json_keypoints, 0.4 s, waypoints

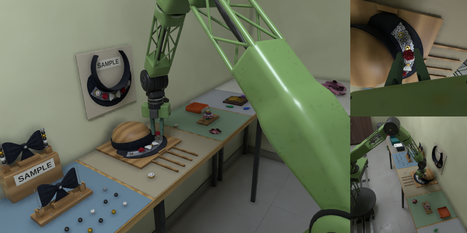R 861 -47 52, 0 0 -100, -70 -71 0, 25. Base. Camera -49 427 558, 78 -49 -38, -54 -84 -4
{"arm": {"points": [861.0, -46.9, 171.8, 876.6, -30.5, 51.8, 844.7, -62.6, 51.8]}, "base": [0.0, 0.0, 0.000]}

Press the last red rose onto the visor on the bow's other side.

{"arm": {"points": [862.6, -43.1, 144.3, 869.8, -36.5, 24.3, 855.4, -50.9, 24.3]}, "base": [-0.2, 0.5, 0.000]}
